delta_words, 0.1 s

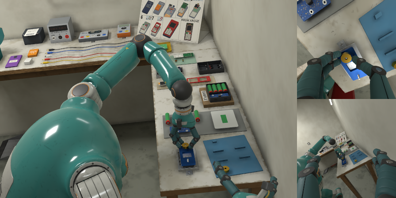R 168 713 759, 7 7 99, 90 42 -10, 126, tips 0 -75 146, 12 74 147, -12 74 147. L 39 945 1201, 0 100 -1, 86 0 -51, 25, tips 0 22 146, 12 -21 146, -12 -21 147. Base. Camera 995, -6 52 85, 99 11 0

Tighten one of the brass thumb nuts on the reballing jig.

R right 0 L right 1 away 1 ccw 28 open 1t500500500i500500500m500500500 B500500500
